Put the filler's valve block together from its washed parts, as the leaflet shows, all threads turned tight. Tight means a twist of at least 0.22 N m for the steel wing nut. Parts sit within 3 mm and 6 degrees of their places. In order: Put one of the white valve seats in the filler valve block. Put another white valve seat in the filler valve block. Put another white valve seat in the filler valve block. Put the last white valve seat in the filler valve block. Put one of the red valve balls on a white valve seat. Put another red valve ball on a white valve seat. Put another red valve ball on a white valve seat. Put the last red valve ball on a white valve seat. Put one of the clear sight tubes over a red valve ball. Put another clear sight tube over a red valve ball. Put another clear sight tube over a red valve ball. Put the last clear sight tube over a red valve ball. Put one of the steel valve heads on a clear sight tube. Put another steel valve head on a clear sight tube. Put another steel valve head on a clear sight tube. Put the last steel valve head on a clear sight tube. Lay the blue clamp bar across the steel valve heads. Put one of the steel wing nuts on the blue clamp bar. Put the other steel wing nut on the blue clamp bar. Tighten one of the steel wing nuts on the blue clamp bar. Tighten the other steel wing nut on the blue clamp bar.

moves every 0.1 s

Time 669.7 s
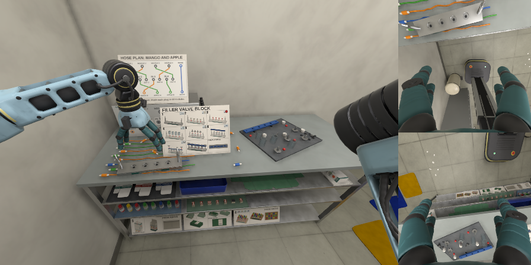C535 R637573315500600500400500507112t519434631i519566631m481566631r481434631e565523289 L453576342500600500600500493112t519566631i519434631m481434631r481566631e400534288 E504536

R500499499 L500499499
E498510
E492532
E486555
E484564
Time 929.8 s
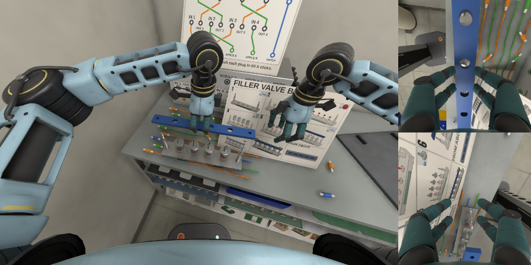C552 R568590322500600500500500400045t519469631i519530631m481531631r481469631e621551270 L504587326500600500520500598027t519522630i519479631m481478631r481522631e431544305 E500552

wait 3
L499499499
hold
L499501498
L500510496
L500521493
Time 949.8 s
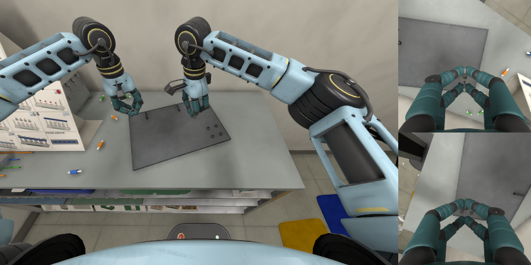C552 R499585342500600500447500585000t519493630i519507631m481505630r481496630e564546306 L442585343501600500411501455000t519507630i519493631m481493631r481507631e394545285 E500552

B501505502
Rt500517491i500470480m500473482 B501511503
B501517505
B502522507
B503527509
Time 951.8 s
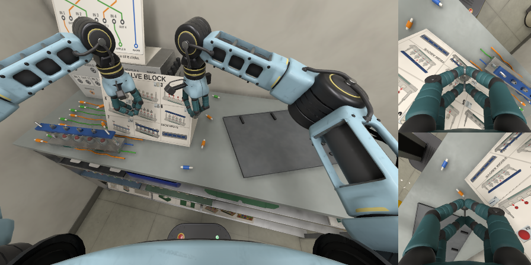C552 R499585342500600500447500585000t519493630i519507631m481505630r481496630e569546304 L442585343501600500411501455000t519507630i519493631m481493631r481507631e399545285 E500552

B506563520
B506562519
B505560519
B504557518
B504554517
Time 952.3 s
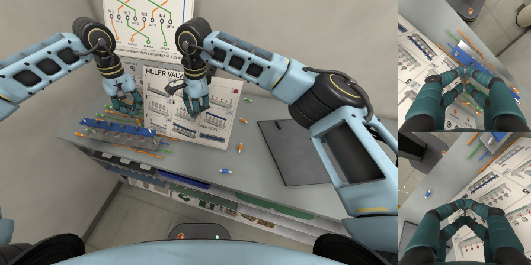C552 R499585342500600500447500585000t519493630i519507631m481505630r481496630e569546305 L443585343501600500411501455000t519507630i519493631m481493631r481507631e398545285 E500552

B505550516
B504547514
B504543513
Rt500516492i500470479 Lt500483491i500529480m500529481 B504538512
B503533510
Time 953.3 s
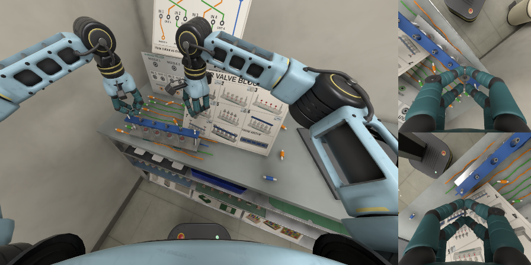C552 R499585342500600500447500585000t519493630i519507631m481505630r481496630e566546305 L443585343501600500411501455000t519507630i519494631m481493631r481507631e396545285 E500552

hold
hold
hold
hold
hold
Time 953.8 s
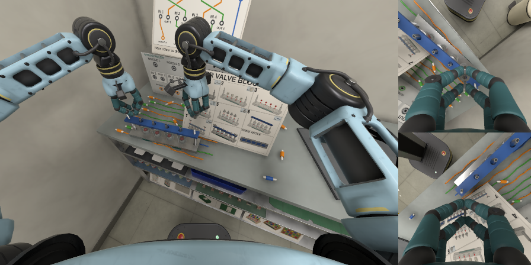C552 R498585342500600500447500585000t519493630i519507631m481505630r481496630e564546306 L442585343501600500411501455000t519507630i519494631m481493631r481507631e394545285 E500552

hold
hold
hold
R509500497 L493499507
R514500496 L482499517500500501500
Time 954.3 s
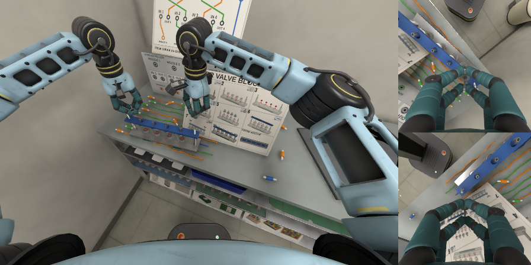C552 R500585342500600500447500585000t519493630i519507631m481505630r481496630e565546306 L441585345501600500411501455000t519507630i519494631m481493631r481507631e394545285 E500552

R513500496 L470499529
L464499536
L461499538
R501499499 L463500536
L469499529
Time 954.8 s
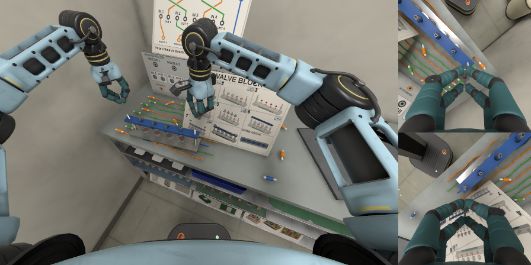C552 R502585341500600500447500585000t519493630i519507631m481505630r481496630e568547305 L424585361501600499411500455000t519507630i519494631m481493631r481507631e399545290 E500552

L478499520
L488499511
hold
hold
hold
hold
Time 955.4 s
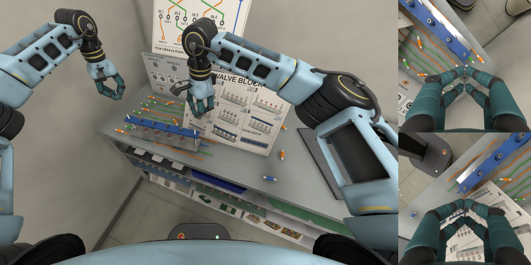C552 R502585341500600500447500585000t519493630i519507631m481505630r481496630e568547305 L420585366500600500411500455000t519507630i519494631m481493631r481507631e402544292 E500552

hold
hold
Ri500469478
hold
hold
hold
hold
L502498498
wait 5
Lt500483492m500529480r500471480
hold
hold
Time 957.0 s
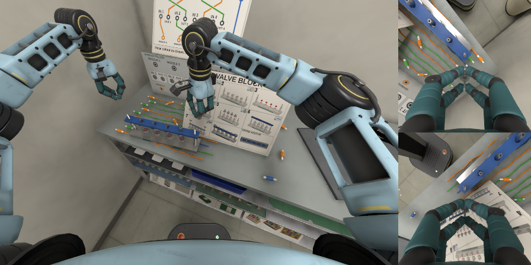C552 R502585341500600500447500585000t519493630i519507631m481505630r481496630e568547305 L420585366500600500411500455000t519507630i519494631m481493631r481507631e402544292 E500552

R500501498500500499500 L502501498
R498503497501500498500e496496500 L503504496
R496506496502500496500e493494500 L504508494
R494509494504500495500e492493500 L504512492
R492513493505500493500e488496500 L505516491
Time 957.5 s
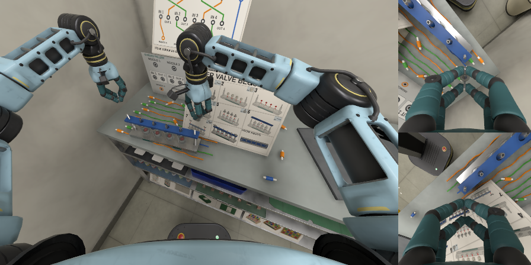C552 R501587340504600502447500585000t519493630i519507631m481505630r481496630e566545305 L421588364500600500411500455000t519507630i519494631m481493631r481507631e401545291 E500552

R491515493505500493500 L506519490
R492516494504500493500 L505520490
R493516494504500494500 L505520491
R495514495503500496500 L504518494
R497513496502500497500 L503515496
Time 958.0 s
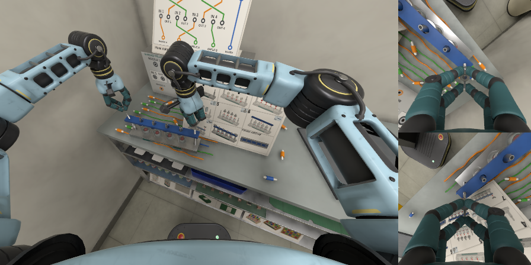C552 R497593338514599509447500585000t519493630i519507631m481505630r481496630e561545306 L423596361500600500411500455000t519507630i519494631m481493631r481507631e398549289 E500552

R500509497 L502511497
R501506498 L501508498
R501503499
R501501499
hold
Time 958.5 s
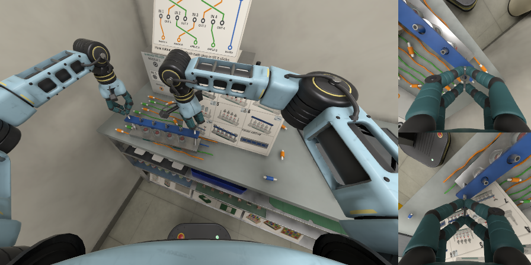C552 R497597338516598510447500585000t519493630i519507631m481505630r481496630e560546306 L423600360500600500411500455000t519507630i519494631m481493631r481507631e397551288 E500552

hold
R501500499 L501500499
R501502499 L501502498
R501505498500500501500 L501504498501500500500
R501506498 L501505498
R501506498 L501506499
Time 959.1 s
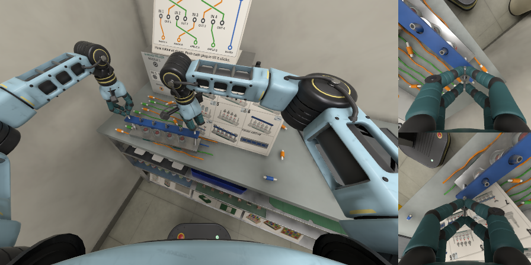C552 R497599338515598510447500585000t519493630i519507631m481505630r481496630e560547306 L423602360500600501411500455000t519507630i519494631m481493631r481507631e397551288 E500552

R501506499 L501506499
R501506499 L501506499
R501506499 L501506499
R501506499 L501505499
R501506499 L501505498
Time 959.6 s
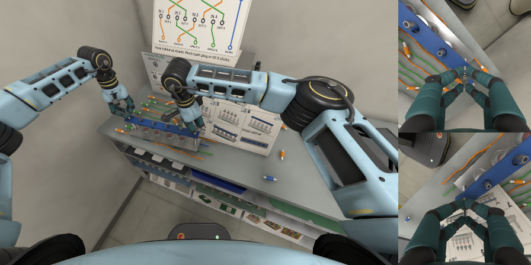C552 R497602338515598509447500585000t519493630i519506631m481505630r481496630e560548306 L423605361500600501411500455000t519507630i519494631m481493631r481507631e397552288 E500552

R501506499 L502506498
R501506499 L501506498
R501505498 L501505499
hold
hold
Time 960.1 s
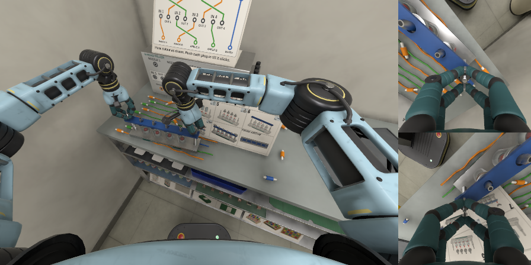C552 R497604338515598510447500585000t519493630i519507631m481505630r481496630e560550306 L423607360500600501411500455000t519507630i519494631m481493631r481507631e396553288 E500552

hold
Rt500508496i500483490m500485492r500515492
Rt501500500i500501500m500499500r500499500
Rt500498500i500502500m500502500r500498500
Rt500496500i500504500m500504500r500496500
Rt500493500i500507500m500507500r500493500
Rt500493500i500508499m500507500r500492500
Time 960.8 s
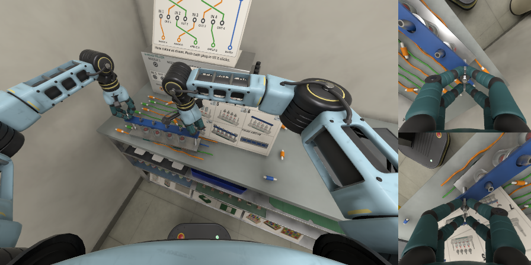C552 R497604338515598510447500585010t519487630i519513631m481511630r481489631e560550306 L423607361500600501411500455000t519507630i519494631m481493631r481507631e397553288 E500552

Rt500496501i500505500
Ri500502500m500504501
R501501500499500501500
R502502500498500504500
R503504500496500507500m500501500
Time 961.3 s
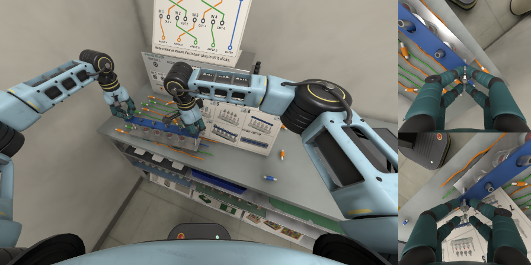C552 R497605338513599508447500585016t519484631i519516631m481516631r481485631e561550306 L423607361500600501411500455000t519507630i519494631m481493631r481507631e397553288 E500552

R503506500495500509500
R503506501494500509500
R503505501495500508500
R503503500497500506500
hold
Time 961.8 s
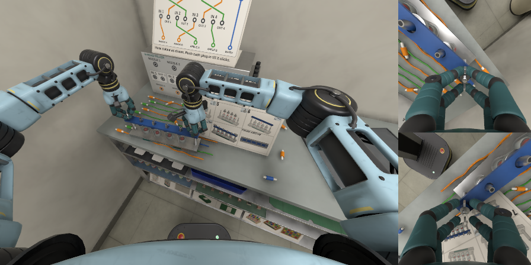C552 R497607338501600501447500585016t519484631i519516631m481516631r481485631e566554306 L423607361500600501411500455000t519507630i519494631m481493631r481507631e397553288 E500552

hold
hold
Rt500505500i500495500m500495500r500504500
hold
Rt500505500i500495500m500495500
Rt500505500i500495500m500495500r500504501
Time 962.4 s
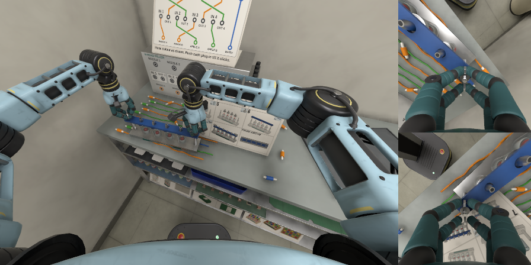C552 R497607338500600501447500585007t519489631i519512631m481512631r481488631e567554306 L423607361500600501411500455000t519507630i519494631m481493631r481507631e397553288 E500552

Rt500505500i500495500m500495500r500504501
Rt500505500i500495500m500495500r500504500
Rt500500499i500499500m500500499r500505500
Rt500505498i500493497m500493497r500507497
Rt500513493i500481490m500481490r500517491
Rt500520489i500472482m500471483r500527483
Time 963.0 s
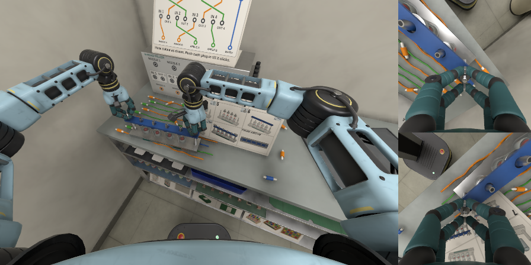C552 R497607338500600501447500585000t519493631i519508631m481508631r481493631e567554306 L423607361500600501411500455000t519507630i519494631m481493631r481507631e397553288 E500552

Rt500520488i500470480m500470481r500528481
hold
Ri500471481 Lt500483491i500528481
Rt500519489
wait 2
R500499499499524501500 L502500499500524500500
R500499499500549501500 L502500499500549500500
R500499499500565501500 L502500499500565501500
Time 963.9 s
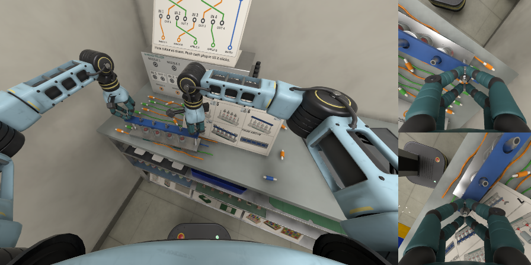C552 R497608338500600500482500598000t519494630i519507631m481507631r481494630e567554306 L423607361500600500401500489000t519507630i519494631m481493631r481507631e396553288 E500552

R500499499500568500500 L502500498500570501500e502498502
R500499499500569500500 L502500498500570501500
R500499499500569500500 L502500498500570500500
R500499499501569501500 L501500498501570500500
R500499499501569501500 L501500498501570500500
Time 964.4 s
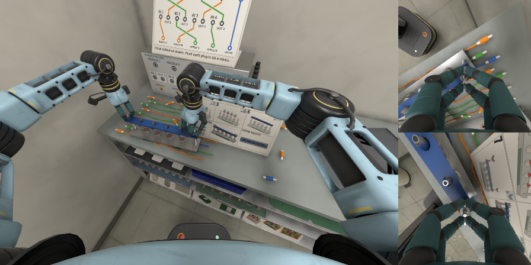C552 R497608338500600500578500562000t519494630i519508631m481507631r481494630e566555306 L423608360500600500446500584000t519507630i519494631m481493631r481507631e396553288 E500552

R500499499501569501500 L501500498501570500500
R500499499500569500500 L500500498500570501500
R500499499500570500500 L500500498500570501500
R500499499500570500500 L500500498500569500500
R500499499501569500500 L499500499500569500500e501498501
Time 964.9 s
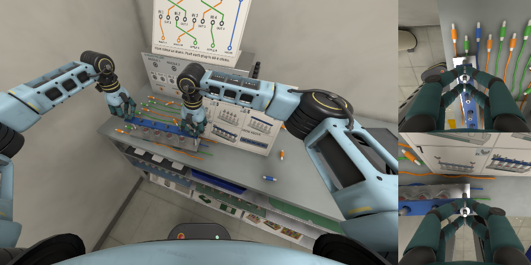C552 R497608338500600500591500459000t519494630i519508631m481507631r481494630e566556306 L423608360500600500550500586000t519507630i519494631m481493631r481507631e396554288 E500552

R500499499501569500500 L499500499501570500500
R500499499501569500500 L499500499501570500500
R500499499500569500500 L499500500500570500500
R500499499500569500500 L499500500500570500500
R500500499500569500500 L500500500500570500500
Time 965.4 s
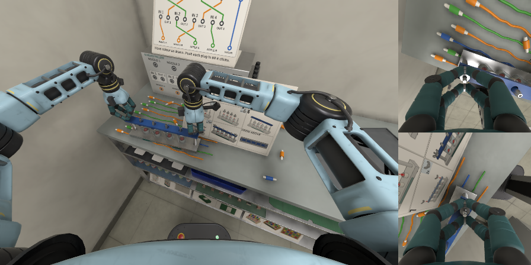C552 R497608339500600500516500401000t519494630i519508631m481507631r481494630e566557306 L422608360500600500600500505000t519507630i519494631m481493631r481507631e396553288 E500552

R500500499500569500500 L500500500501569500500
R500499499500569500500 L500500501500569500500
R500499499500569500500 L500500501500570500500
R500500499500570500500 L501500501500570500500e502497502
R500500499500570500500 L501500501500570500500
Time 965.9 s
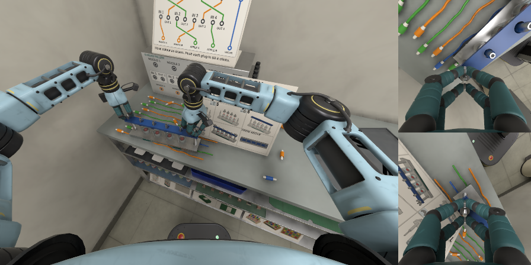C552 R497608339500600500414500449000t519494630i519507631m481507631r481494630e566558306 L422608360500600500540500408000t519507630i519494631m481493631r481507631e396553288 E500552

R500499499500565500500t500514493i500477487m500477487r500521488 L501500501500566500500t500487494i500522487m500523486r500477485
R500496499500545500500t500505498i500492497m500492497r500508497 L501497500500545500500t500496498i500508496m500508496r500492496
R500492499500521500500t500499500i500501500m500501500r500499500 L502493500t500501500i500499500m500499500r500501500
R500486499500499500500t500497500i500503500m500503500r500497500 L502487499500499500500t500503500i500497500m500497500r500503500
R500482499500483500500t500496499i500505499m500505499r500496499 L503482498500484500500t500504500i500495500m500495500r500504500
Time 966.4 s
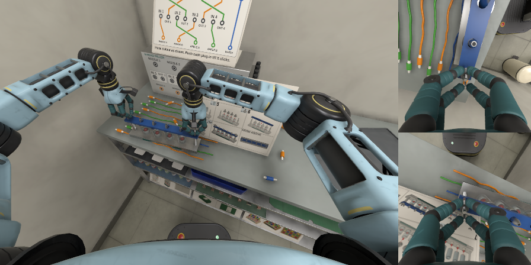C552 R497605338500600500400500493003t519490631i519510631m481510631r481490631e567557305 L423605360500600500495500400003t519511631i519491631m481491631r481511631e396552287 E500552

R501485498500464500500t500495499i500506499m500506499r500495499 L502484497500464500500t500505500i500493500m500493500r500504499
R501492499500449500500t500495500i500504500m500504500r500495499 L502491498500448500500i500495500m500495500r500504500
R501497499500439500500t500497501r500497501 L501496499500439500500t500502500
R501499499500436500500r500499501 L501498500500436500500
R501499499500435500500 L501499499500436500500
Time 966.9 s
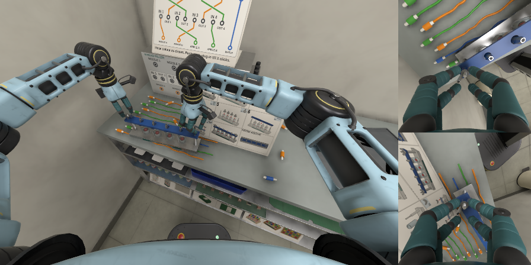C552 R497602338500600500439500421013t519485631i519514631m481514631r481485631e566555306 L423602360500600500571500430013t519515631i519486631m481486631r481515631e396551288 E500552

R501499499500436500500 L501499498500435500500
R501500499500436500500 L501499498500435500500
R501500498500435500500 L501499498500435500500e502498501
R501499499500435500500 L501499499500436500500
R501499499501435500500 L501499499500436500500
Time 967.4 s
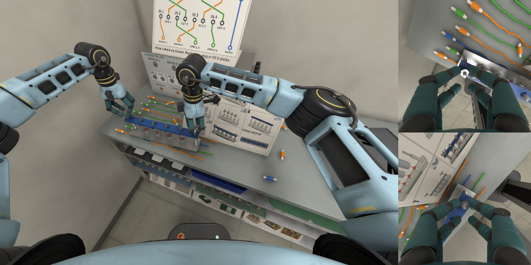C552 R497602338500600500536500407013t519485631i519514631m481514631r481486631e566554306 L423602360500600500597500524013t519515631i519486631m481486631r481515631e396551288 E500552

R501499499501436500500 L501499499500436500500
R502500498500436500500 L501499498500435500500
R502501498500435500500 L501500498500435500500
R501502499500437500500 L501502499500438500500
R501507499500450500500 L501508499500450500500
